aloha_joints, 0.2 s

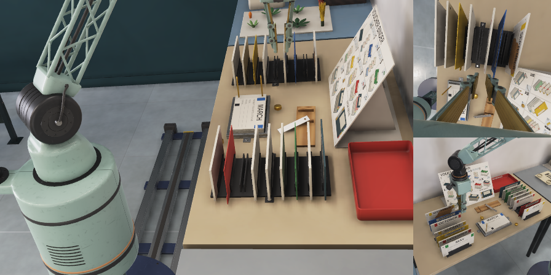R joints 48 36 93 0 52 -49, 563 -601 164, -2 2 -100, 0 -100 -2, 24. Torso joints 12. Camera -1107 -679 942, 81 19 -56, 13 -98 -13
[0.844, 0.623, 1.625, -0.002, 0.916, -0.848, 0.13, 0.012]

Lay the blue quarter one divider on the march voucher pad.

[0.818, 0.698, 1.479, 0.004, 0.966, -0.826, 0.13, 0.012]
